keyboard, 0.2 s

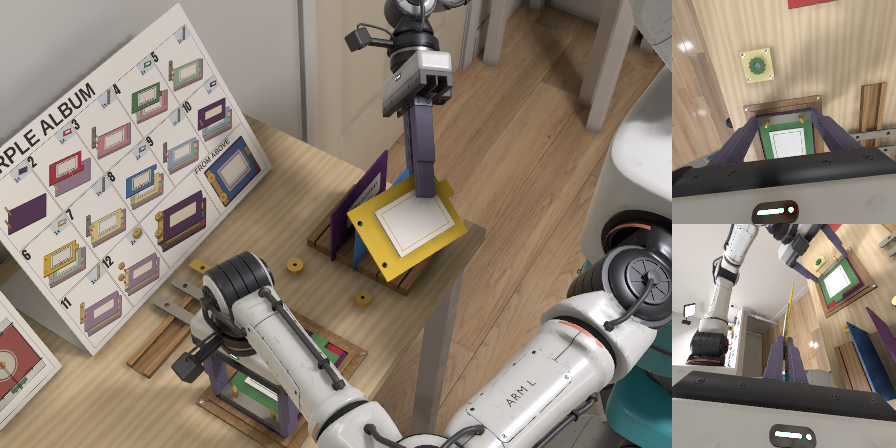R 113 894 789, 5 45 -89, -32 85 42, 5. L -104 1065 573, 0 100 0, -84 0 55, 99. Base. Camera 1915, 0 77 63, 100 0 0

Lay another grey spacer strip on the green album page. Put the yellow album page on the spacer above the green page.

R> x5 L> z15
